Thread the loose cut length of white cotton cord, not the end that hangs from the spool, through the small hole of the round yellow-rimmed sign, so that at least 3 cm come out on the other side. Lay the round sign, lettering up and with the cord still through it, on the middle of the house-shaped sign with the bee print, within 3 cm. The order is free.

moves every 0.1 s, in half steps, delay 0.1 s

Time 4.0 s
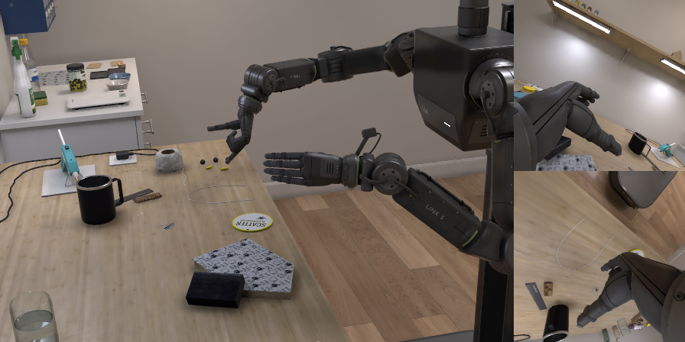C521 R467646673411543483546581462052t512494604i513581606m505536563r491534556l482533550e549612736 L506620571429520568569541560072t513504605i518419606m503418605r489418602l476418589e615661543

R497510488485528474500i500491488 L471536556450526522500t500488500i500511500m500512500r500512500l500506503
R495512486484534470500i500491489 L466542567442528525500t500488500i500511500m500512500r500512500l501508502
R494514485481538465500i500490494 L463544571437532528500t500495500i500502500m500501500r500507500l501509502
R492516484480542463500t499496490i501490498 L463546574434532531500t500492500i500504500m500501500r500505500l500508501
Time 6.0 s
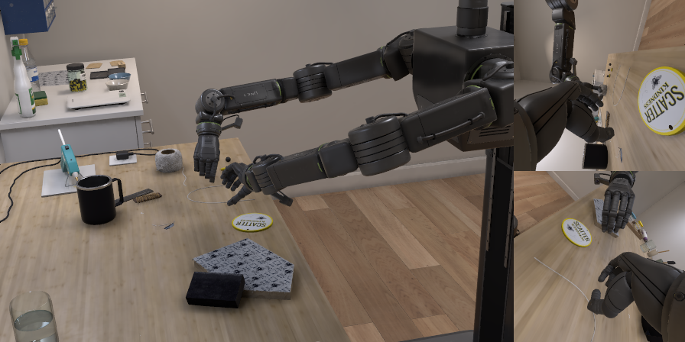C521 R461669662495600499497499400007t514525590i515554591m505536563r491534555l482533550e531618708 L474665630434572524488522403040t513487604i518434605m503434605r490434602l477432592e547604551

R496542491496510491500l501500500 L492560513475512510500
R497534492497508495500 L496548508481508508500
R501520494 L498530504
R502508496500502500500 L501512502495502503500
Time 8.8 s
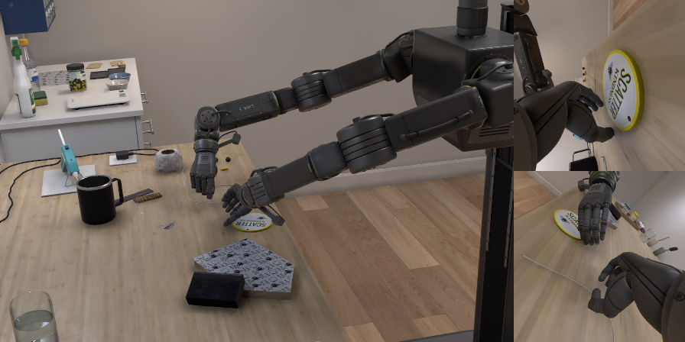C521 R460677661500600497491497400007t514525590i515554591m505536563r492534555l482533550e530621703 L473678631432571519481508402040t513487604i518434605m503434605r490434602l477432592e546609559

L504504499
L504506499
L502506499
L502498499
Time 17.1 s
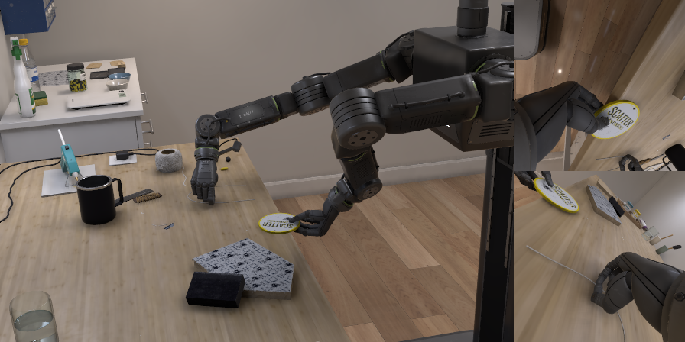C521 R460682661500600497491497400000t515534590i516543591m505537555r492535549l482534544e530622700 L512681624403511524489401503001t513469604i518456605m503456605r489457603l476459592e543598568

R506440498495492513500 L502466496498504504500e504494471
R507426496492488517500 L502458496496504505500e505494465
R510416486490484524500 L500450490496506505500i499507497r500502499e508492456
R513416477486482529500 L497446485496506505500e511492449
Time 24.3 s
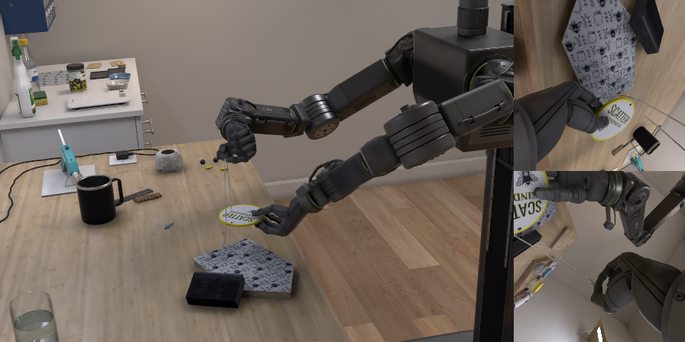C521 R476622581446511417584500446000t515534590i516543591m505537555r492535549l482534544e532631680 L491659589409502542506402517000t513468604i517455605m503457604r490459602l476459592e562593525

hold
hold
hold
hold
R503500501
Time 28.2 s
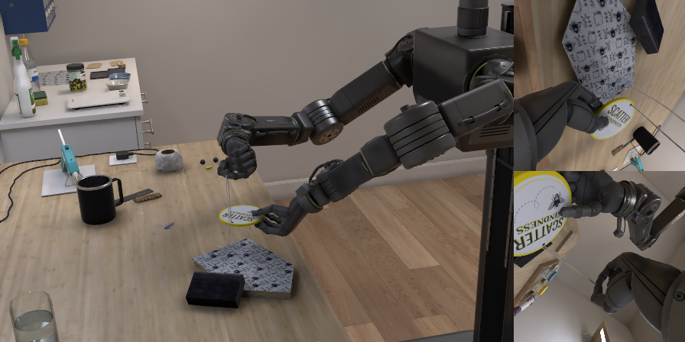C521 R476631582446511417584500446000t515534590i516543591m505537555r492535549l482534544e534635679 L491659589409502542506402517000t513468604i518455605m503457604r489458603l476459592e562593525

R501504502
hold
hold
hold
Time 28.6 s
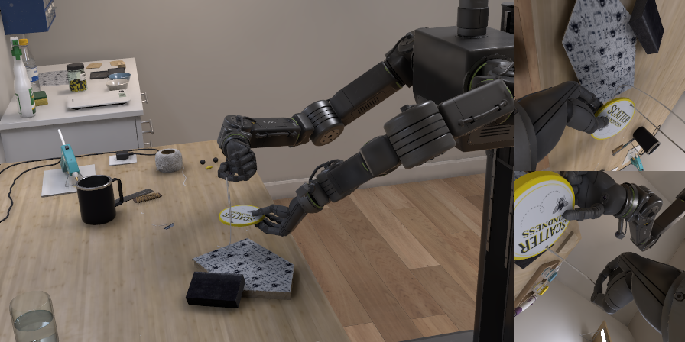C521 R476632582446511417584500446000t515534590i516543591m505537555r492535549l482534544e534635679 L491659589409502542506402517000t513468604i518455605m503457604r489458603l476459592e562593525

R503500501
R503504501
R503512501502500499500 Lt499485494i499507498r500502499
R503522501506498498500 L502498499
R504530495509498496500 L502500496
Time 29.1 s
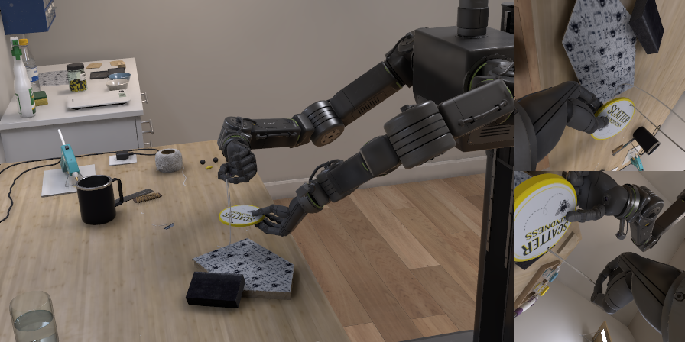C521 R476634582446512417584500446000t515534590i516543591m505537555r492535549l482534544e534636679 L491659589409502542506402517000t513468604i518454605m503457604r489459602l476459592e562593525

R505538489513498494500 L503500491
R506544484513498491500 L506502484
R508546476515498490500 L506504477
R509546470515498490500 L507504468
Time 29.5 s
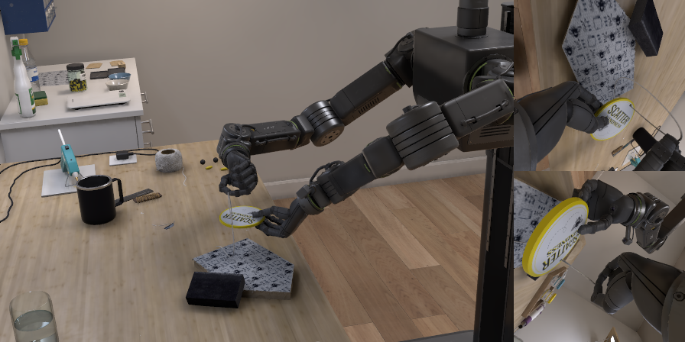C521 R476642579448521417585500447000t515534590i516543591m505537555r492535549l482534544e534635676 L491659587409502542506402516000t513468604i518454605m503457604r489459602l476459592e564593523

R510544464516498492500 L509506463
R511540459516496492500 L509508460502500499500
R511536456516496492500 L510508457e531512474
R510532454516498492500 L510508454e537516470
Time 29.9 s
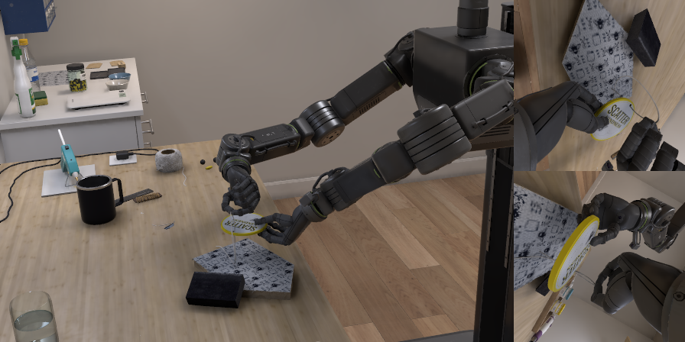C521 R478650572451532419586501449000t515534590i516543591m505537555r492535549l482534544e533632668 L492661580409502542505401516000t513468604i518454605m503457604r489459602l476459592e569594519

R510526454514498493500 L510508454e535518474
R511522456513498491500 L508508456
R512516461512498492500 L508506458
R510512464510500493500e500462450 L508506466
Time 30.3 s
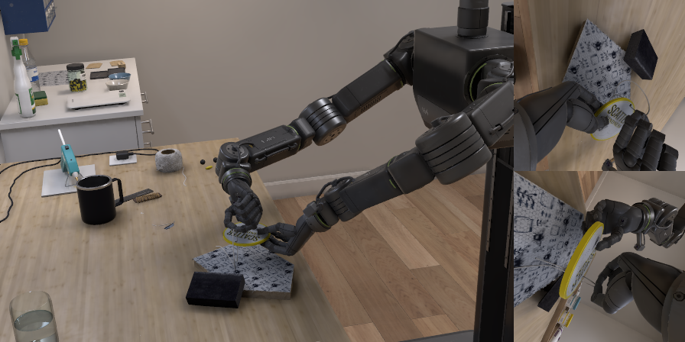C521 R480655563455541421587500450000t515534590i516543591m505537555r492535549l482534544e533627657 L494663571409502542505401516000t513468604i518454605m503457604r489459602l476459592e575596514

R506506474e499466460 L506504474
R503502483504500499500e502472467 L505502482
R504500492e501482477 L503502491
hold
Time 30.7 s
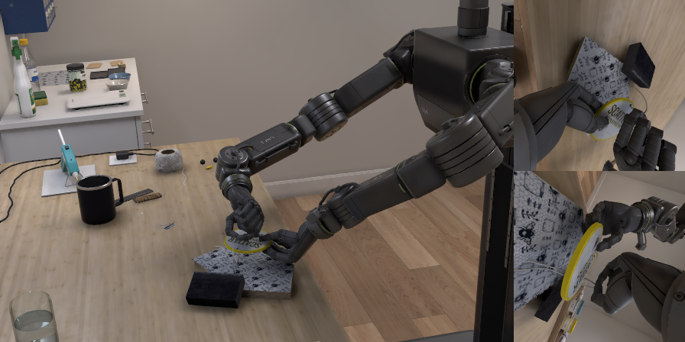C521 R480657559455544422587501450000t515534590i516543591m505537555r492535549l482534544e533622652 L494663567409502542505401516000t513468604i518454605m503457604r489459602l476459592e578596512

hold
hold
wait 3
R503496505
hold
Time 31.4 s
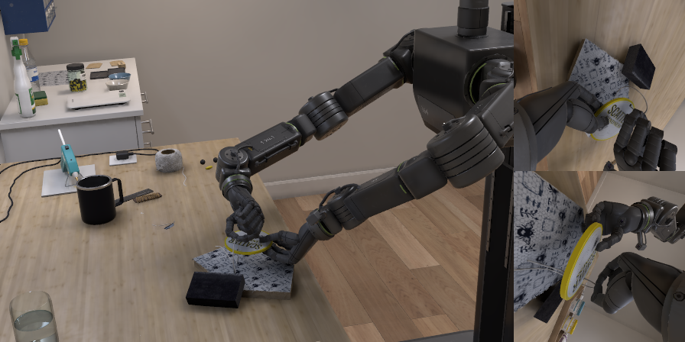C521 R480656559455544422587501450000t515534590i516543591m505537555r492535549l482534544e533622652 L494664567409502542505401516000t513468604i518454605m503457604r489459602l476459592e578596512

hold
hold
Rt500502499i500498499
Rt500497500i499504500m500499503r500499502l500500501
Rt500492500i499510500m500500505r500499503l501498503
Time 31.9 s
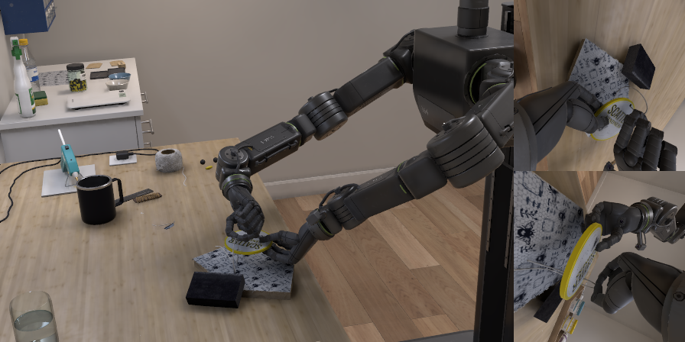C521 R480656559455544422587501450000t515534590i516543591m505537556r492535549l482534545e533622652 L494664567409502542505401516000t513468604i518454605m503457604r489459602l476459592e578596512

Rt500490500i499511500m500500503l500499503 Li499508496m501504498r501502499
Rm500500502r500500502
Ri499504500m500500503r500500502l500500501
Rl500500501
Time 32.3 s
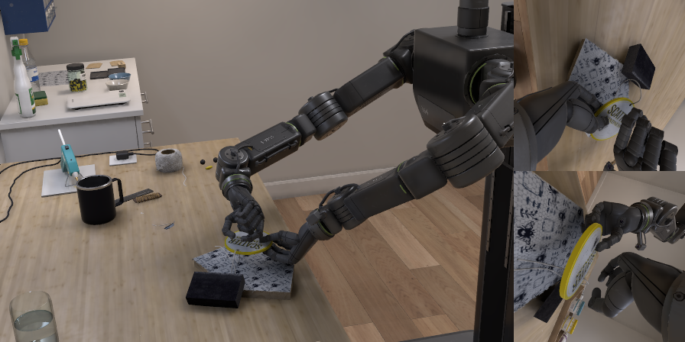C521 R480656559455544422587501450008t515524590i515554591m505537560r492534553l482533548e533622652 L494664567409502542505401516000t513468604i517455605m503457604r490459602l476459592e578596512

Rr500500502l500500501
R506492508502502499500l500500501
R512486518505506497500r500500502l500500501
R517482529507508496500e480508567
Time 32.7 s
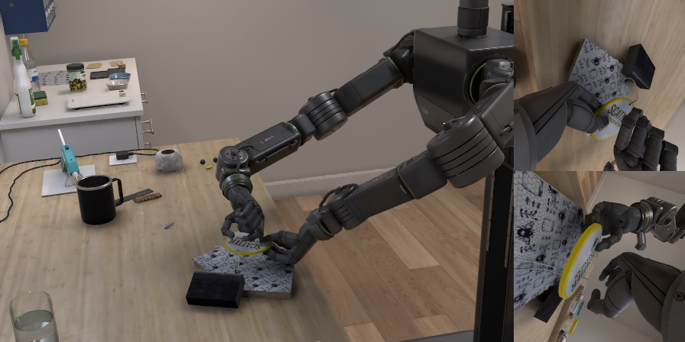C521 R480656560455545423586501450009t515524590i515555591m505537562r492534554l482533549e532623655 L494664567409502542505401516000t513468604i517455605m503457604r490459602l476459592e578596512

R521478539508510494500l501500501
R523476547508508494500 L501496502499500496500
R521474556507508493500 L503494501499498491500i500507498r500501499e492482503
R518472563505506494500 L503492498498498482500e486470507
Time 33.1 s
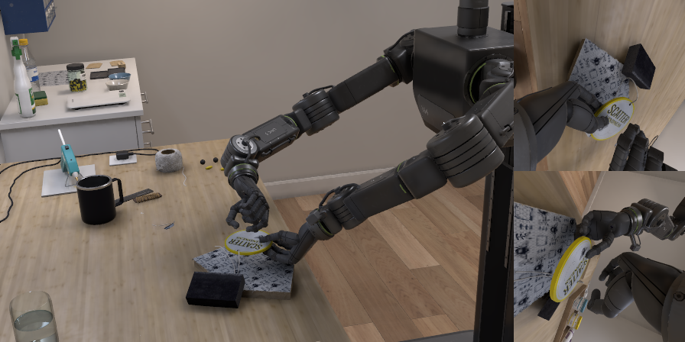C521 R484652568452551429583501444009t515524590i515555591m505537562r492534556l482533550e529623670 L494663567409504541503401516000t513468604i517454605m503457604r490459602l476459592e577595512

R513470569505504497500 L502492496495498475500
R511468573503504498500 L499488496492498467500e468430524
R509470574503504498500 L498490494489496459500e458418538
R507470575502504496500 L494490492488496455500e453412551
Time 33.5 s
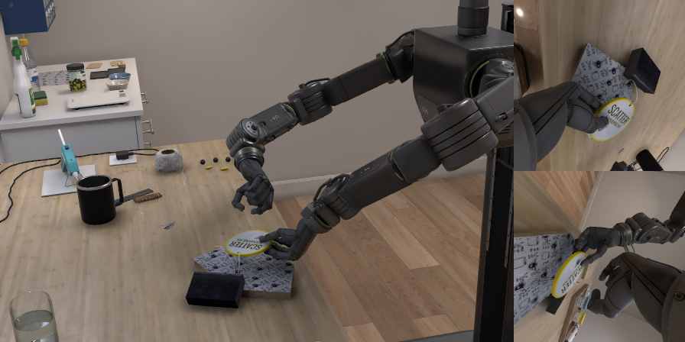C521 R485648578450553431581501442009t515524590i515555591m505537562r492534556l482533550e527621685 L494663566410519540488403519000t513468604i517454605m503457605r489459602l476459592e573585516

R507470575504502495500 L492490491489496452500e451416560
R509470574505502497500 L487488492490494453500e456438556
R510470571503502498500 L487488495488494455500e462464548
R508474562503504498500 L488490501491496458500e468496534
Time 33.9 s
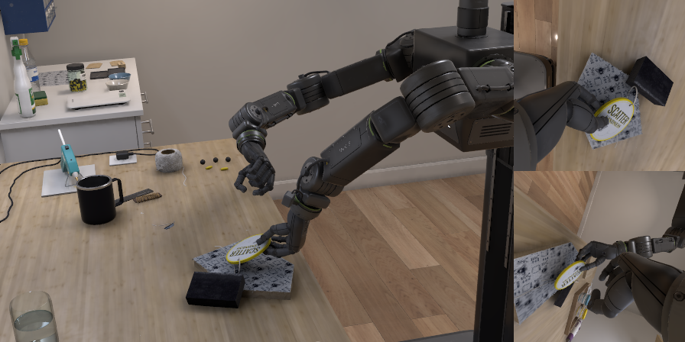C521 R487643591450556434580500440009t515524590i515555591m505537562r492534556l482533550e528618697 L493662564418546535461411524000t513468604i517454605m503457605r489459602l476459592e566573525

R506478552 L489492505493498461500e473520521
R505484535 L490496507496498469500i500508496r501500500e479532512
R504492519502500499500 L492500506497498478500e482532510
L499504503498498487500e489526505
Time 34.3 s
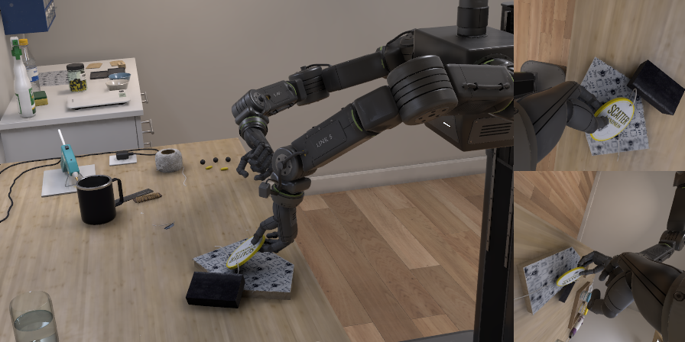C521 R487639600450557435579500439009t515524590i515555591m505537562r492534556l482533550e529616704 L491662564431565532441424527000t513468604i518455605m503457605r490458602l476459592e562577527

R503498501 L507510500
L513516498e503522491
L518520498e503522491
L518524498e503524491
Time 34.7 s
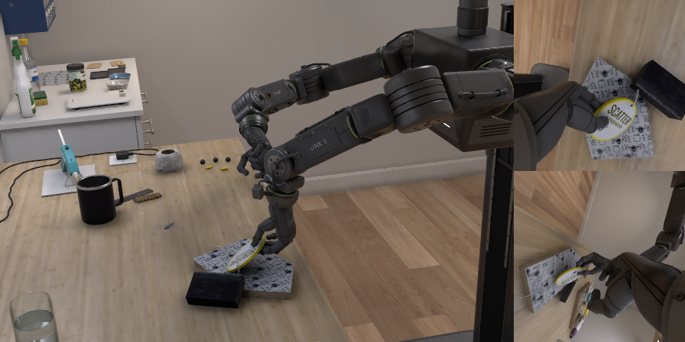C521 R487639600450558436579500439009t515524590i515555591m505537562r492534556l482533550e529616704 L492665564432567531439426527000t513468604i518454605m503456605r490457602l476459592e562580526

L519526499e505526489
L514524500e503530491
L512524499e501526494
L510520500e501528494
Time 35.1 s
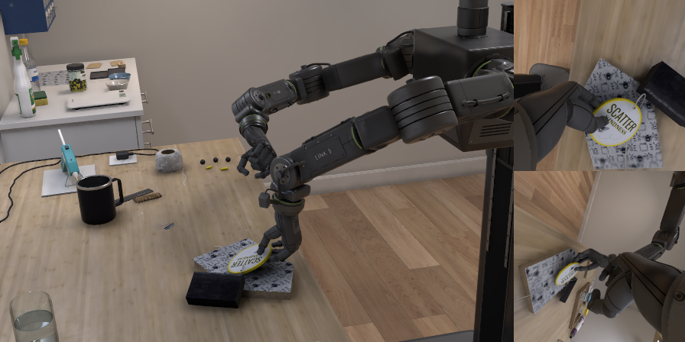C521 R487639600450558436579500439009t515524590i515555591m505537562r492534556l482533550e529616704 L494669564432567531439426527000t512468604i518454605m503455605r490456603l476459592e563584524

L509518499e503528493
Lt500486495i499508497m501506497r500505498
L504506499
hold
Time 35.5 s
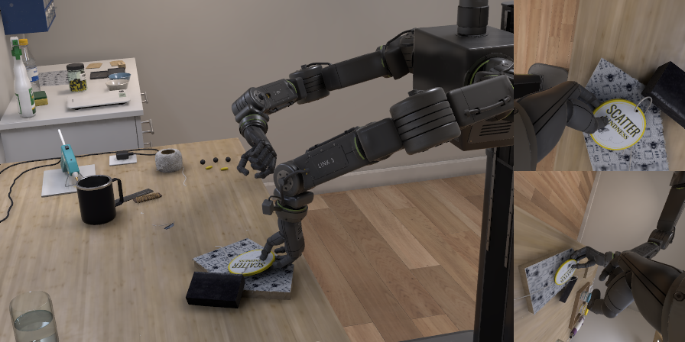C521 R487639600450558436579500439009t515524590i515555591m505537562r492534556l482533550e529616704 L495671564432566531439425527001t512468604i517453605m504455606r489455603l476459592e564587523

hold
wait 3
R500500500
hold
hold
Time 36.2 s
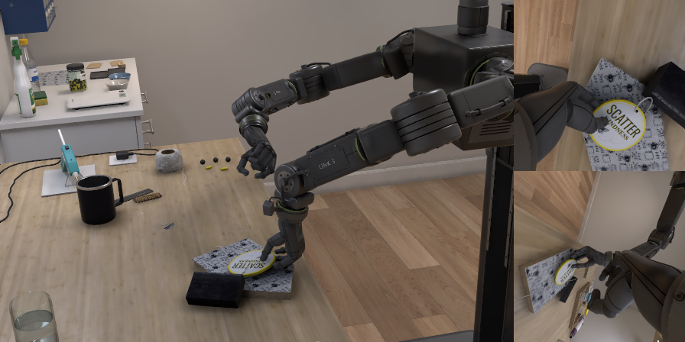C521 R487639600450558436579500439009t515524590i515555591m505537562r492534556l482533550e529616703 L495671564432566531439425527001t512468604i517453605m504455606r489455603l476459592e564587523

hold
Lt501489496i500506498m500504497
Lt500496499i500502499m500502499r500502499
Lt500501500i500499500m500499500r500499500l500499500
Lt500501500i500499500m500499500r500498500l500498500
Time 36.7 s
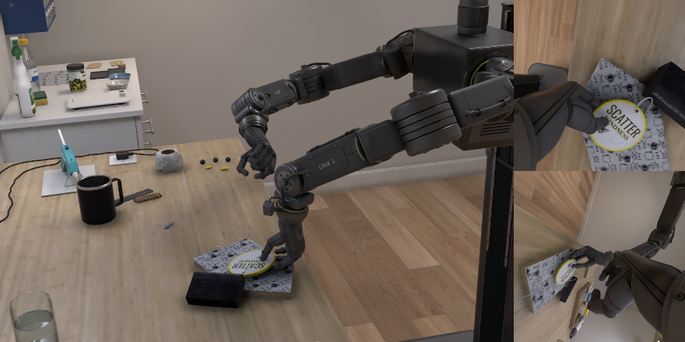C521 R487639600450558436579500439009t515524590i515555591m505537562r492534556l482533550e529616703 L495672564432567531439425527003t512470604i517452605m504454606r489455604l476459592e564587523

Lt500502500i500499500m500498500r500498500l500497500
Lt500502500i500498500m500498500r500498500l500497500
R503498501 Lt500504500i500495500m500493500r500494499l500495500
Lt500505500m500492500r501493499l500490500
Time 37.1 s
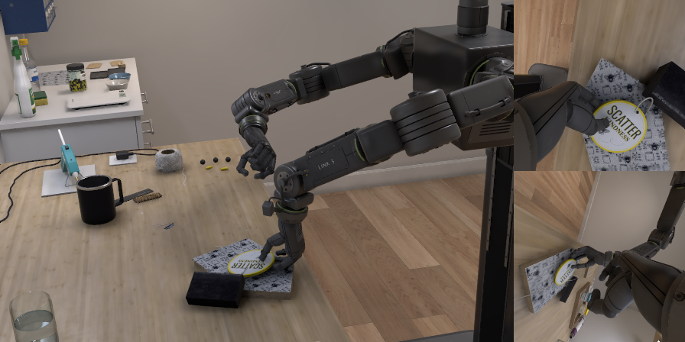C521 R487639600450558436579500439009t515524590i515555591m505537562r492534556l482533550e529616703 L495672564432567531439426527009t512472604i517449605m504453605r489451603l477455592e564587523

Lt501502500i500498500m500491500l500490500
Lm500491501
hold
Lm499491502
L504500499m499491502
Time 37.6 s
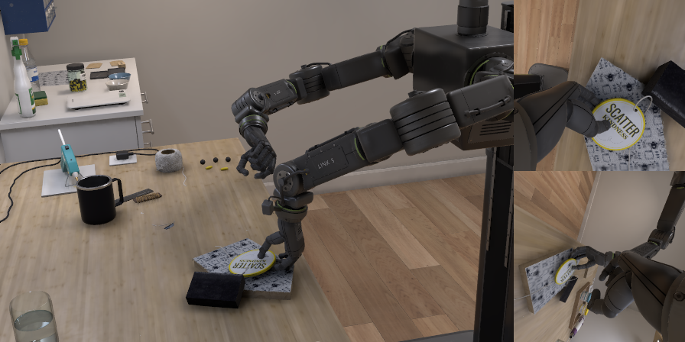C521 R487639600450558435579500439009t515524590i515555591m505537562r492534556l482533550e529616703 L495671564432567531439426527013t513475604i517447605m504450603r490446603l477445592e564587523

L509502499m499490503r500501500
L513502498
L518504498m499490503
L521504498m499490503
L524504496
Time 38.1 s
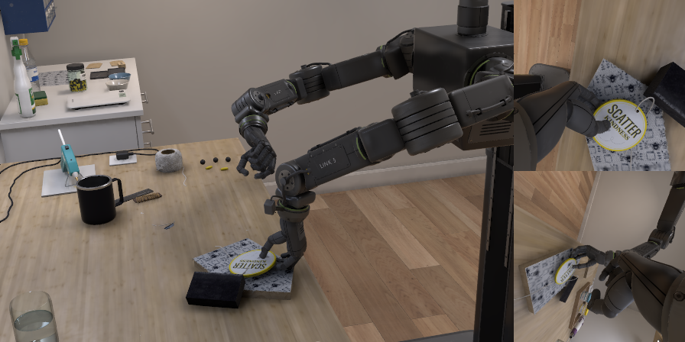C521 R487639600450558435579500439009t515524590i515555591m505537562r492534556l482533550e529616703 L497671564432567531439426527014t513475604i517447605m503449604r490447603l477445592e565587522

L527504496m500489504e516510484
L531502496e519512482
L533500495m500488504e523512480
L537492494
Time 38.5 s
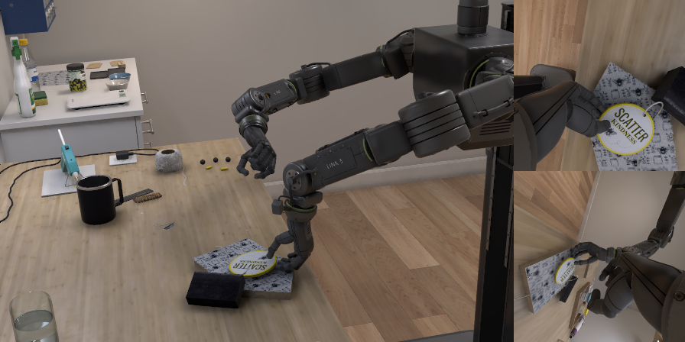C521 R487640600450558435579500439009t515524590i515555591m505537562r492534556l482533550e529616703 L501671563432567531439426527014t513475604i517447605m504448605r490447603l477445592e569588519

L540478492
L543458492502498506500
L544436490503496512500m500502499
L544424490506494515500m500508498
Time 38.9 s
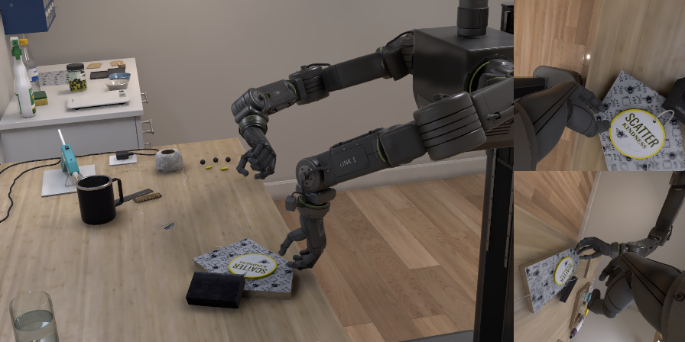C521 R487639600450558435579500439009t515524590i515555591m505537562r492534556l482533550e529616703 L509665561430565531441424526019t513475604i517447605m503438608r490447603l477445592e576585513

L539420490507494517500m500508498
L533428492507494514500m500505498
L530438494506494513500m500503499
L524452496505496511500
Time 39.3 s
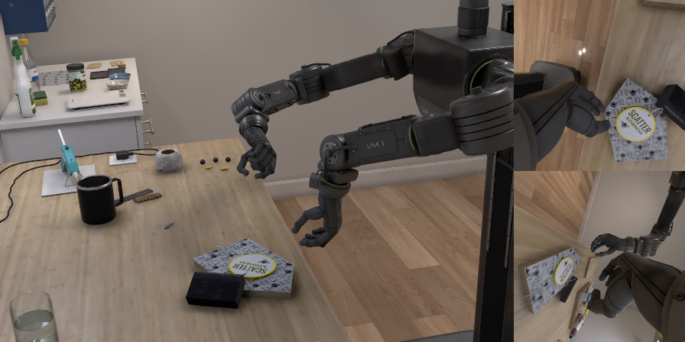C521 R487639600450558435579500439009t515524590i515555591m505537562r492534556l482533550e529616703 L515652560423557530447418521015t513475604i517447605m503446605r490447603l477445592e588583507

L518462498503496508500
L511478498
L506488501
L503496501501500502500
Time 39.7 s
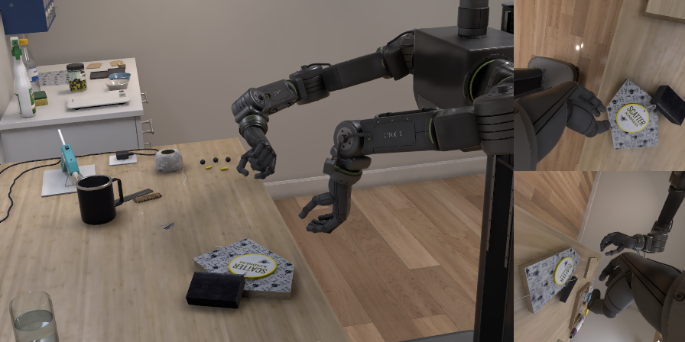C521 R487639600450558436579500439009t515524590i515555591m505537562r492534556l482533550e529616703 L517647559421554530450416519015t513475604i517447605m503447605r490447603l477445592e593582506

hold
hold
hold
hold
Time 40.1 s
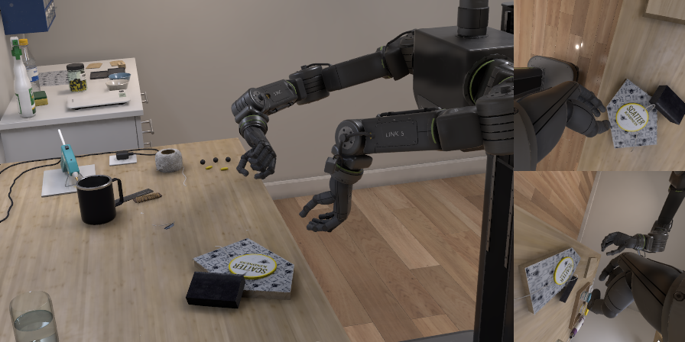C521 R487639600450558436579500439009t515524590i515555591m505537562r492534556l482533550e529616703 L517647559421553530450415518015t513475604i517447605m503447605r490447603l477445592e593582505

hold
hold
hold
hold
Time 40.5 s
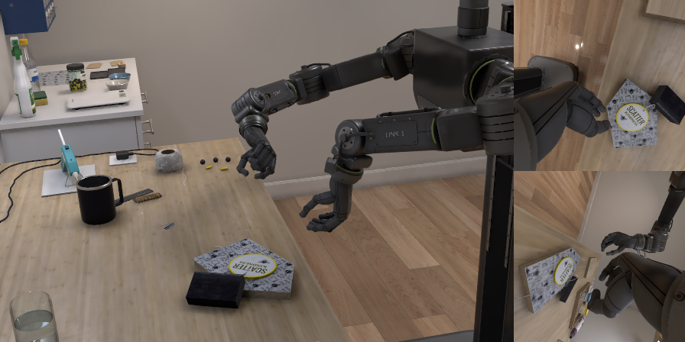C521 R487639600450558436579500439009t515524590i515555591m505537562r492534556l482533550e529616703 L517647559421553530450415518015t513475604i517447605m503447605r490447603l477445592e593582505

hold
hold
hold
hold
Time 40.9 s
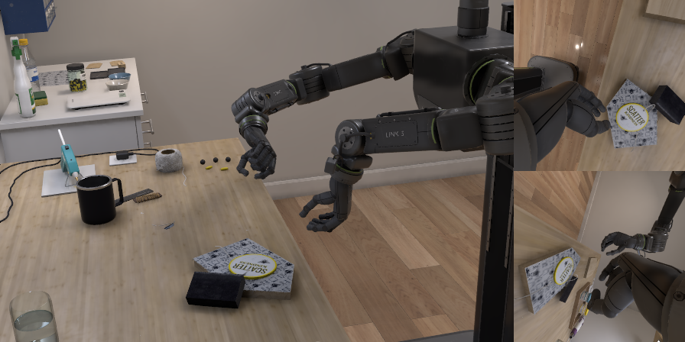C521 R487639600450558436579500439009t515524590i515555591m505537562r492534556l482533550e529616703 L517647559421553530450415518015t513475604i517447605m503447605r490447603l477445592e593582505

done
